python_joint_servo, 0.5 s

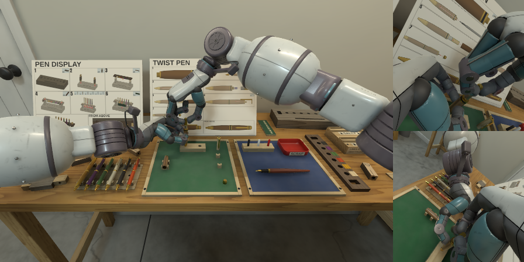R joints 122 24 -73 76 111 -81 -52, 808 38 109, 0 0 -100, -22 98 0, 0, tips 24 44 133, 27 70 136, 9 54 82. L joints 123 53 -100 110 36 -16 131, 810 33 56, 8 -91 -40, -99 -13 9, 1, tips 25 -42 134, 27 -71 135, 9 -56 79. Torso joints 276. Base. Head 0 32. Camera 269 0 420, 84 0 -54, 0 -100 0
right.servo_j([2.126, 0.421, -1.270, 1.319, 1.939, -1.409, -0.903])
right.gripper.move(0.000)
right.move_thumb(0.024, 0.044, 0.133)
right.move_index(0.027, 0.070, 0.136)
right.move_middle(0.009, 0.054, 0.082)
left.servo_j([2.141, 0.930, -1.750, 1.919, 0.622, -0.281, 2.285])
left.gripper.move(0.001)
left.move_thumb(0.025, -0.042, 0.134)
left.move_index(0.027, -0.071, 0.135)
left.move_middle(0.009, -0.056, 0.079)
torso.move(0.276)
base.move(0.000, 0.000, 0.000)
head.move(0.003, 0.564)

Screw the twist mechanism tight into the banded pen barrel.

right.servo_j([2.188, 0.537, -1.385, 1.542, 1.722, -1.132, -0.281])
right.move_thumb(0.024, 0.048, 0.132)
right.move_index(0.028, 0.064, 0.133)
right.move_middle(0.009, 0.055, 0.079)
left.servo_j([2.146, 0.933, -1.756, 1.923, 0.630, -0.283, 2.284])
left.gripper.move(0.000)
left.move_thumb(0.030, -0.060, 0.126)
left.move_index(0.032, -0.050, 0.120)
left.move_middle(0.009, -0.056, 0.080)
head.move(0.003, 0.565)
